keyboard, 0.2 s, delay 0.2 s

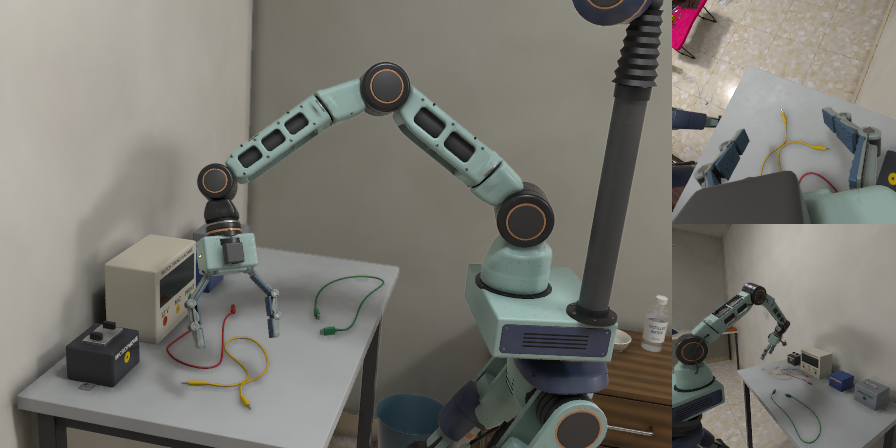R -136 612 1192, 20 87 -45, -91 -1 -42, 123. Base. Camera 727, 2 31 95, 100 -6 0

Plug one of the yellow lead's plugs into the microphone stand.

> d3 f24 s6 x61
